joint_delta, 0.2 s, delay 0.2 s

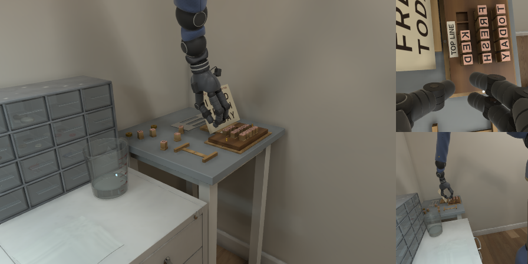R joints -26 130 -78 104 0 23 -13, 48 -952 89, -28 -3 -96, -35 93 8, 17, tips 0 -21 177, 15 19 178, -15 19 178. Torso joints 677. Base. Camera 445 -89 409, -34 -87 -36, -93 37 -1

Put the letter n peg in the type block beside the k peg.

R620482514471425530859499i500500501m500500500 B500500500
